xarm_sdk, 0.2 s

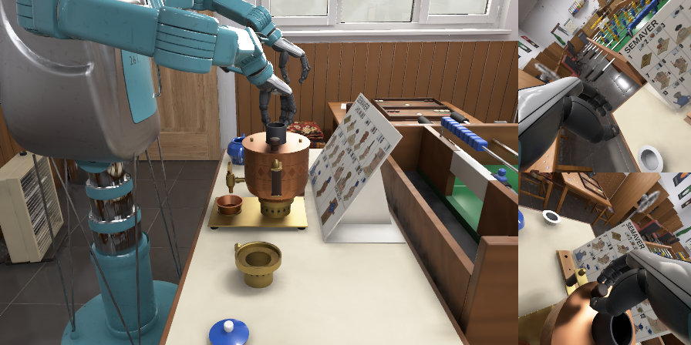R 473 -18 236, -1 -1 -100, 80 60 -2, 29, tips 15 25 124, 24 69 126, 6 68 126. L 534 336 284, 8 0 -100, -100 1 -8, 28, tips 16 -25 124, 24 -68 125, 6 -68 126. Base. Camera 471 -1015 529, -4 92 -40, 100 4 -1
right.set_servo_cartesian([472.9, -17.5, 235.7, -179.1, 0.3, 127.0])
right.set_gripper_position(258)
right.move_thumb(15.5, 24.7, 124.4)
right.move_index(23.9, 69.1, 125.9)
right.move_middle(6.2, 68.5, 125.7)
left.set_servo_cartesian([533.9, 336.1, 284.0, -175.3, 0.0, -90.8])
left.set_gripper_position(246)
left.move_thumb(15.7, -25.4, 124.3)
left.move_index(23.7, -68.3, 125.5)
left.move_middle(6.2, -68.1, 125.5)
base.move(0.0, 0.0, 0.0)

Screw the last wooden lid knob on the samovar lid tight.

right.set_servo_cartesian([474.3, -17.8, 236.7, -179.3, -0.1, 149.5])
right.set_gripper_position(260)
right.move_thumb(15.6, 24.5, 124.4)
right.move_index(24.0, 69.2, 125.9)
right.move_middle(6.2, 68.6, 125.6)
left.set_servo_cartesian([534.0, 336.3, 284.0, -175.3, 0.0, -90.8])
left.set_gripper_position(242)
left.move_thumb(15.5, -25.7, 125.0)
left.move_index(23.6, -67.5, 125.6)
left.move_middle(6.1, -68.2, 125.5)
base.move(0.0, 0.1, 0.0)
